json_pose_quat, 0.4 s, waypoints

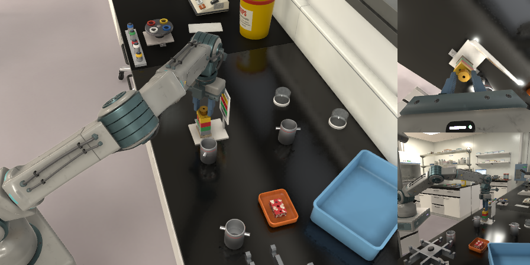R 699 0 107, 0 3 -100, 32 -95 -3, 36. Camera 95 -659 937, 46 52 -72, 74 -67 -1
{"arm": {"position": [0.699, 0.000, 0.107], "rotation": [0.015, -0.986, -0.164, -0.001], "gripper": 0.036}}

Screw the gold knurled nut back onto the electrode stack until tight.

{"arm": {"rotation": [0.013, -0.976, 0.218, 0.003], "gripper": 0.000}}
